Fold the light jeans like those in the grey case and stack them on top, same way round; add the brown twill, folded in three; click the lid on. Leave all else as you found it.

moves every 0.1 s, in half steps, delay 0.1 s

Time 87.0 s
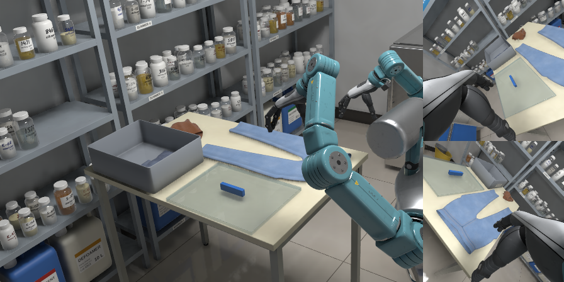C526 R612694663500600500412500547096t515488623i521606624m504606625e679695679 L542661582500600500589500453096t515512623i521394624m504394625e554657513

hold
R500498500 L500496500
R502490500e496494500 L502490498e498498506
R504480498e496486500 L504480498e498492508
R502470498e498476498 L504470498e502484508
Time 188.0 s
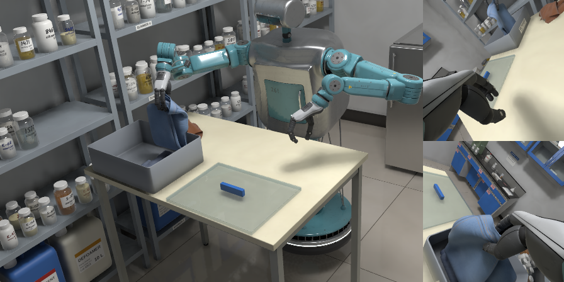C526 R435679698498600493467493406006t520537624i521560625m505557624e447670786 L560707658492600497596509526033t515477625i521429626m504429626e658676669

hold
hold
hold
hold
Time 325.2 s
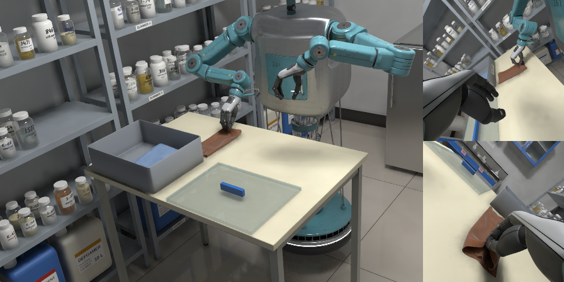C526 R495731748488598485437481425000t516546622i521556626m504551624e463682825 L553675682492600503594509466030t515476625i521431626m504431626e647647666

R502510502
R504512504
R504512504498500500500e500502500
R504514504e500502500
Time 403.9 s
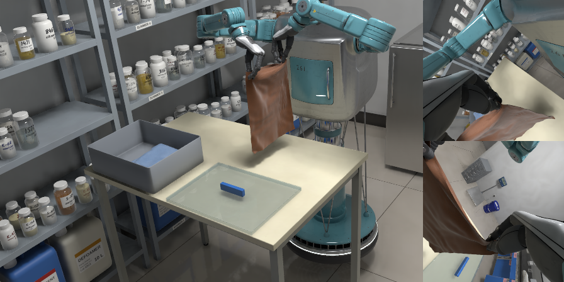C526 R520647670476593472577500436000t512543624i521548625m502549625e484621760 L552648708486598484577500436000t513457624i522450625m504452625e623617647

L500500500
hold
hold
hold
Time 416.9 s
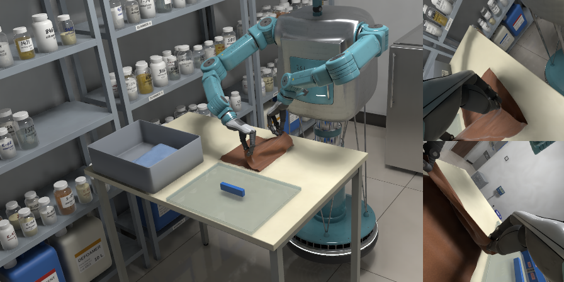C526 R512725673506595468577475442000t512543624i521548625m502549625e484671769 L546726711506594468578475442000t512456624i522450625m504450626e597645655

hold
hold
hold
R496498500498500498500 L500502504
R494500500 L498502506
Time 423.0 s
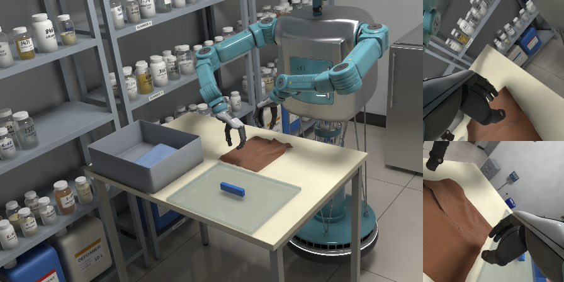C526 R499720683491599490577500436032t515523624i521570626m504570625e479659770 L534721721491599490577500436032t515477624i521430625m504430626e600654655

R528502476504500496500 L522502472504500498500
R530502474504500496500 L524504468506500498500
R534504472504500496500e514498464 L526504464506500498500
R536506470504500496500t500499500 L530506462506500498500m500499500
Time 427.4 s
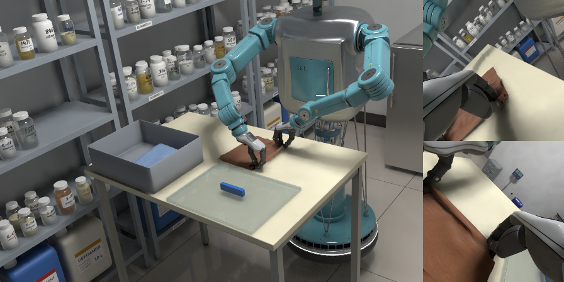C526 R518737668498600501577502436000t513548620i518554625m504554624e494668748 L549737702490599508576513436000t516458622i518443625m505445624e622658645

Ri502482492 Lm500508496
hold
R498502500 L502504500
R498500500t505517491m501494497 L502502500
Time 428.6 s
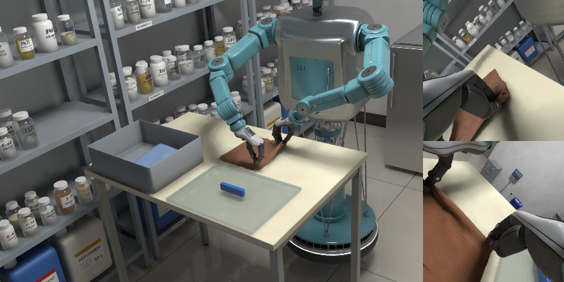C526 R517730669498600501577502436000t514549620i522551624m505552623e491664750 L548731703492600506576510436000t515458622i516443625m504445624e621654645

R484470514498500498500i499498501 L484470516494500494500
R482472516496500496500t502503499i498493497m500498499 L482472518492500494500
R478476520494500496500t502509497i498490496m501496498 L478476520492500494500
R480482518494500496500t501502500i499496498m500499499 L478482520494500494500
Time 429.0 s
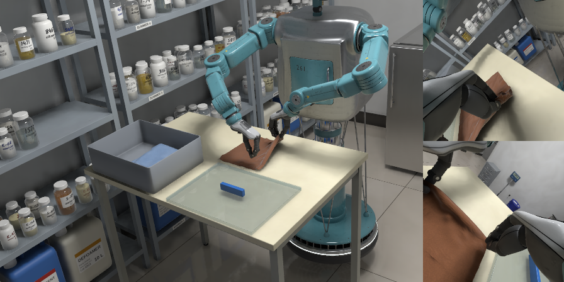C526 R514725671500600499577500436000t514544623i522552626m504552625e488663754 L545725705496600502577504436000t515458622i516443625m504445624e616651646

R488492510i500496499m500499500 L488490512496500498500
Rt502500500i500497499
hold
R500500500
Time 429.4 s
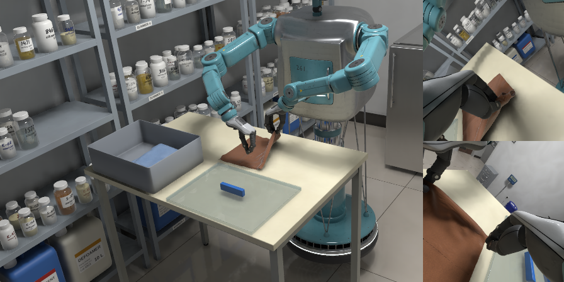C526 R511722673502600496577496436000t514544624i521552626m504552625e485662758 L542723708498600498577500436000t515458622i516443625m504445624e611649647

Rt501501499i500497499
R500500500 L500500500
Rt501500500i500498500m500500499
R502500498t501495501i500503500m500504500
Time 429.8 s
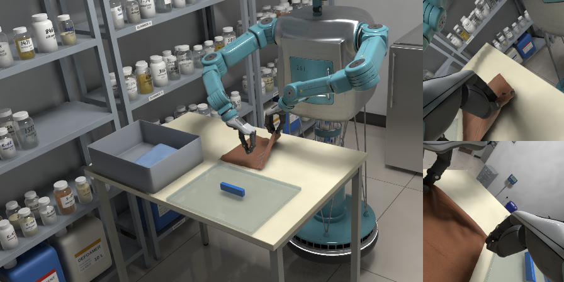C526 R511722673502600497577497436000t514544623i522552626m504551625e485662758 L542723708498600499577500436000t515458622i516443625m504445624e611649647

R506500498t501492501i501507500m500506500
R510500496t501485501i500513500m500511501
R512502496502500502500t500494500i500506500m500504500
R516502494t500492500i499507500m500507500
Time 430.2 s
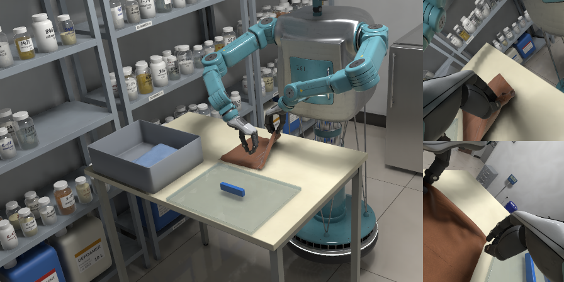C526 R513723673501600497577497436014t515532624i522562626m504560625e486662757 L542723708498600499577500436000t515458622i516443625m504445624e611649647

R520502492502500502500t500497500i499503500m500503500
R524504492504500502500t500492500i499508499m500509500
R526508490t501497500i500503499m500504500
R526510490502500502500t500492501i500507500m500508500
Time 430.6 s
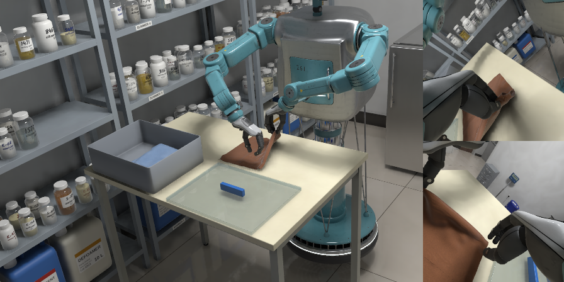C526 R517723672500600499577499436023t515528624i521566625m504566625e487662755 L542723708498600499577500436000t515458622i516443625m504445624e611649647

R526514490504500502500
R524518490t500495500
R518524494i500502500
R510528498
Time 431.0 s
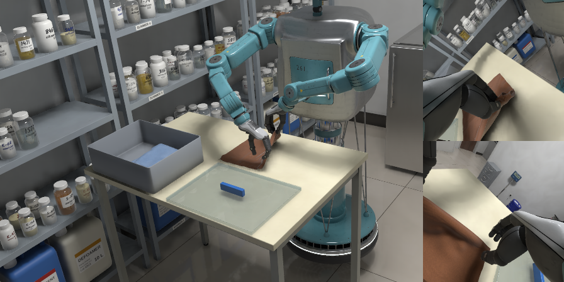C526 R523727669499600501577502436035t515521624i521572626m504572625e491664751 L542723708498600499577500436000t515458622i516443625m504445624e611649647

R504530500
R500530500
R500526500
R500522498
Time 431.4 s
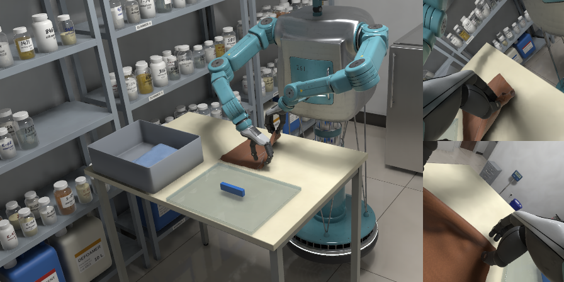C526 R523733669499600501577501436036t515521624i521572626m504572625e492667750 L542723708498600499577500436000t515458622i516443625m504445624e611649647

R500518498
R500516500
R500512500
R500506500
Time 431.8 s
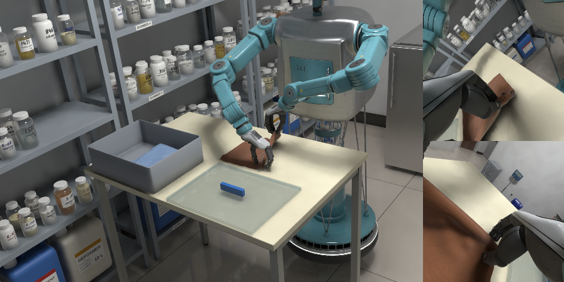C526 R523736669499600501577501436036t515521624i521572626m504572625e493669750 L542723708498600499577500436000t515458622i516443625m504445624e611649647

R500504500
hold
Rt500502500i500498500m500499500
R498502502t501507499i500495499m500498499
R496502504502500502500t501514498i500491498m500496499
Rt502522495i499486497m500493498e496492500
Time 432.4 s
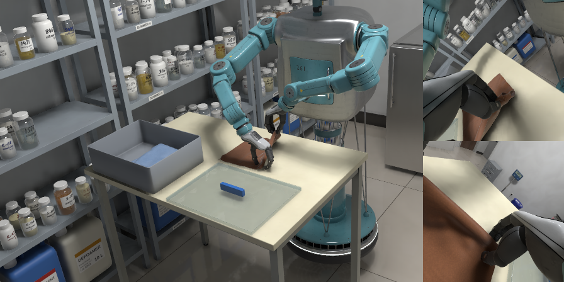C526 R523737669499600501577501436034t515522624i521571625m504571625e494669750 L542723708498600499577500436000t515458622i516443625m504445624e611649647

R498502502t501519495i499488497m500493499
R496500502t502520493i499487496m501491498
R496500504t501513495i500490497m501492498
R496500504t501508497i500493498m500494499
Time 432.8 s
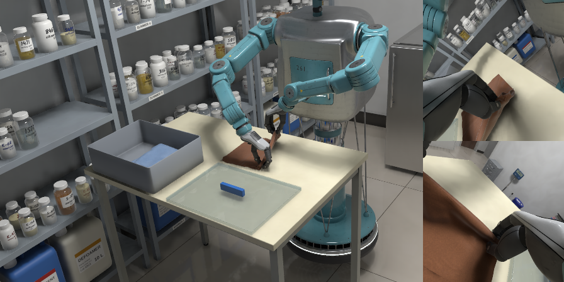C526 R522737670498600502577503436001t517543619i520557622m504562623e493668750 L542723708498600499577500436000t515458622i516443625m504445624e611649647

Ri500492498
R498500502t500507498m500497500
R496500504t501513495i499487496m500495499
R494500506502500502500t501516494i499486495m500494499
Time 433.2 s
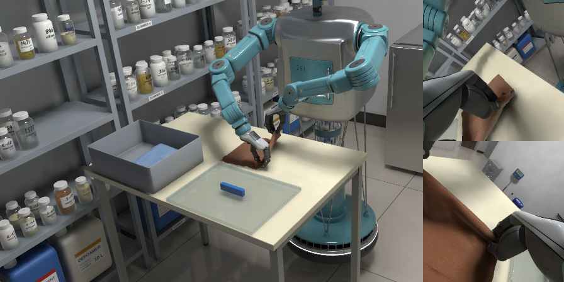C526 R522737671498600502577502436000t517543620i521557623m504558623e492668751 L542723708498600499577500436000t515458622i516443625m504445624e611649647

R494502506t502517493i499485494m500494498
R494502504502500502500t502518492i500484494m501494498
Ri500483494m501494498
Rt502518492i500482493
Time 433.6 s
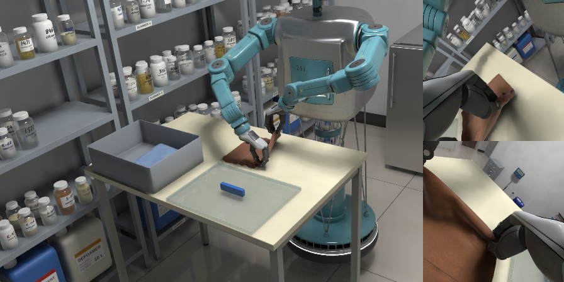C526 R521737672497600503577504436000t517544621i520558624m504556623e492668751 L542723708498600499577500436000t515458622i516443625m504445624e611649647

Rt501519491m500494498
Ri499482492
Rt501520491
Rm500495498
Ri499481492
Rt501520490
Rm500495498
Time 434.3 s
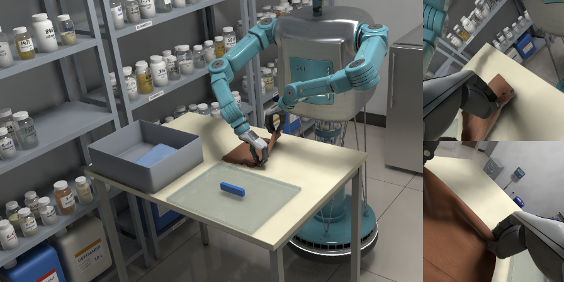C526 R520737672497600503576504436000t518544622i522557625m504553623e492668751 L542723708498600499577500436000t515458622i516443625m504445624e611649647

R500502502t501520490
Rm501495498
hold
hold
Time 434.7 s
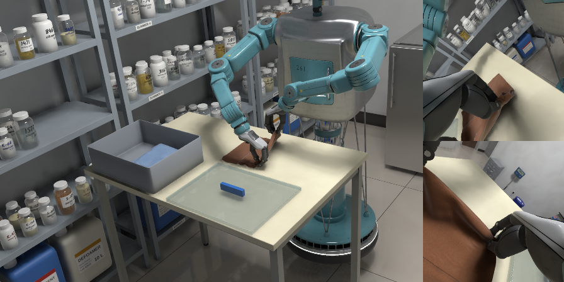C526 R520737672497600503576504436000t518545621i526556625m504552623e492668751 L542723708498600499577500436000t515458622i516443625m504445624e611649647

R500500500
R498496500
R498492498
R496486498
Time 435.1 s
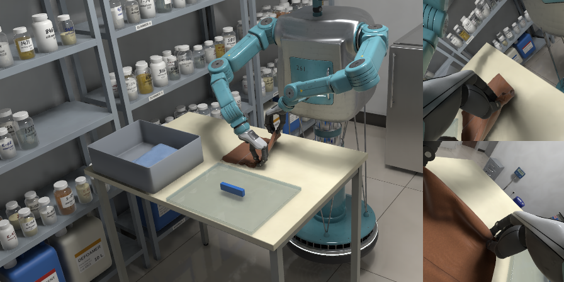C526 R520736672497600503576504436000t518545621i526556625m505552623e492668751 L542723708498600499577500436000t515458622i516443625m504445624e611649647

R494478498498500498500 L498498502
R490474500 L496498504
R488472502498500496500 L496498504
R486472504496500496500 L496498504
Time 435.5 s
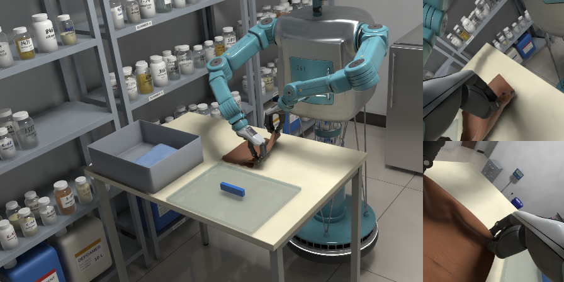C526 R519732672498600502577503436000t518545621i526556625m505552623e490666752 L542723708498600499577500436000t515458622i516443625m504445624e611649648

R484472508 L494498506498500498500
R482474510496500498500 L492498508
R480476512496500496500 L490496508498500498500
R478480516496500496500e484488524 L490496508496500498500
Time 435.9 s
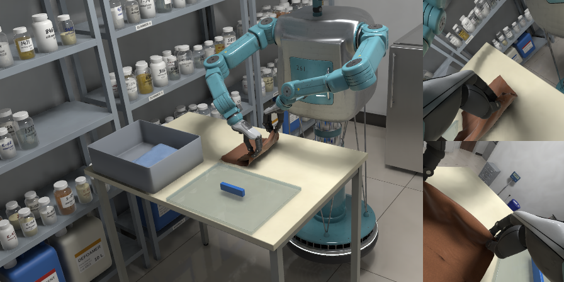C526 R515726673501600499577499436000t518545621i526556625m505552623e487664756 L540722710500600497577499436000t515458622i516443625m504445624e608649649

R476484518494500498500 L490496510496500496500
R476484518494500496500 L488496512496500496500
R476488520494500496500 L484496512496500496500
R474490520494500496500 L484496514496500496500
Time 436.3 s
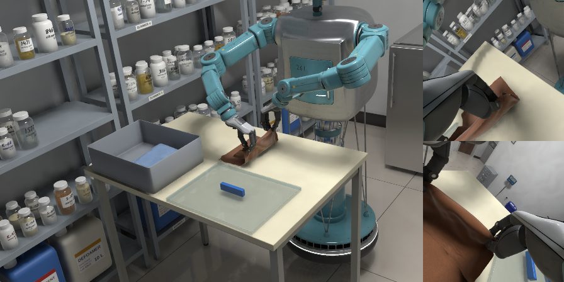C526 R510722677503600494576494436000t518545621i526556625m505552623e483663762 L538721712502600494577494436000t515458622i516443625m504445624e604647651

R476492520494500496500 L484498516496500496500
R478494518496500496500 L486498514496500498500
R482496516496500496500 L488498510496500498500
R486498512496500496500 L490498508
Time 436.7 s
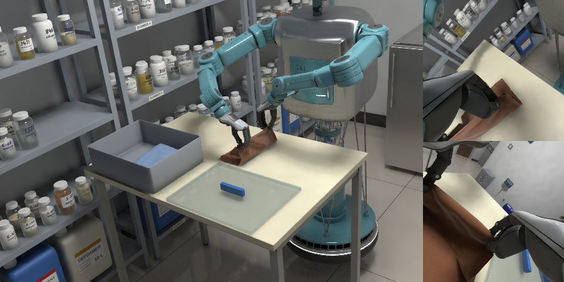C526 R505721680505599491576490436000t518545621i526556625m505552623e482663767 L535721714504600492576491436000t515458622i516443625m504445624e600647654

R490498508 L492500506498500498500
R494500506 L496500504
hold
hold
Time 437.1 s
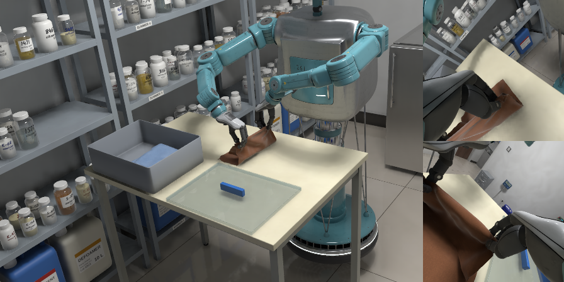C526 R503721682507599490576488436000t518545621i526556625m505552623e481664770 L534721715506599491576490436000t515458622i516443625m504445624e597646655

hold
L498500500
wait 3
R500500500498498498500
R498498500498496498500
